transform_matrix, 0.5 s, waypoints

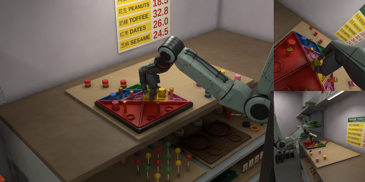R 356 431 58, 4 2 -100, 89 45 5, 12, tips 19 34 149, 21 79 151, 8 53 80, -13 50 72. Base. Camera -898 451 726, 89 2 -46, 0 -100 -4
matrix: -0.449 0.892 0.044 0.356 0.893 0.449 0.021 0.431 -0.001 0.049 -0.999 0.058; gripper: 0.012; thumb: 0.019 0.034 0.149; index: 0.021 0.079 0.151; middle: 0.008 0.053 0.080; ring: -0.013 0.050 0.072
base: 0.000 0.000 0.000

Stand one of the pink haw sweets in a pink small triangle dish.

matrix: -0.449 0.892 0.045 0.356 0.893 0.449 0.021 0.430 -0.002 0.049 -0.999 0.063; gripper: 0.023; thumb: 0.020 0.024 0.148; index: 0.020 0.083 0.150; middle: 0.008 0.051 0.086; ring: -0.013 0.048 0.078
